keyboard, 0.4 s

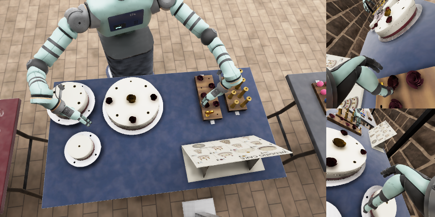R -339 922 341, 7 99 10, 85 -1 -53, 81, tips 13 -10 103, 18 89 104, 3 90 105. L 298 1024 490, 0 100 0, 80 0 60, 54, tips 13 -6 105, 18 -72 105, 3 -73 105. Base. Camera 1117, 4 92 39, 100 -5 0

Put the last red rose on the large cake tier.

L> d1 f43 w2 x14 thumb 0 -7 0 index 0 9 0 middle 0 8 0
